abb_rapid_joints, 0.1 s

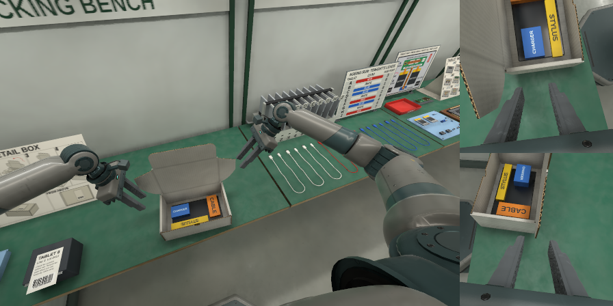R joints 46 51 -48 97 92 -76 -52, 599 -248 192, 4 57 -82, 100 -9 -2, 39. L joints 68 43 -84 103 84 -72 -37, 571 159 154, -5 -29 -96, -100 9 2, 40. Torso joints 827. Base. Camera 132 -28 773, 65 -24 -72, -34 -94 0
T_ROB_R: MoveAbsJ [45.6,51.4,-47.9,97.1,92.3,-75.5,-52.1], vmax, fine, tool0;
T_ROB_R: g_MoveTo 39.0;
T_ROB_L: MoveAbsJ [68.5,43.1,-84.0,102.9,83.9,-71.6,-37.4], vmax, fine, tool0;
T_ROB_L: g_MoveTo 40.4;
Set_torso [826.9];
Set_base [0.0,0.0,0.0];

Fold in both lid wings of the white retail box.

T_ROB_L: MoveAbsJ [67.2,47.7,-79.4,94.1,95.5,-69.6,-54.2], vmax, fine, tool0;
Set_base [-0.1,0.1,0.0];
